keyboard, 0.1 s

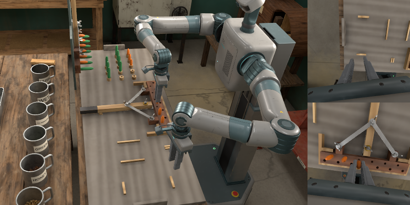R 111 1098 1346, 0 100 0, -21 0 98, 15. L 167 1024 861, 0 100 1, -39 -1 92, 34. Base. Camera 1204, 5 64 77, 100 -8 0

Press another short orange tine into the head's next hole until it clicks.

R> x15
